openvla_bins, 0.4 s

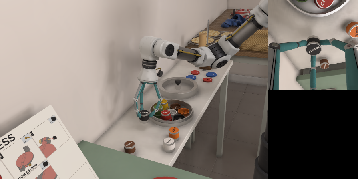R 42 104 1220, -9 96 27, 28 28 -92, 39, tips 0 -25 199, 23 13 199, -23 13 199. Camera 724, -8 -89 -44

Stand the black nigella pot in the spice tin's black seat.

196 106 149 129 121 123 35 128 128 128 128 128 128 128 128 128
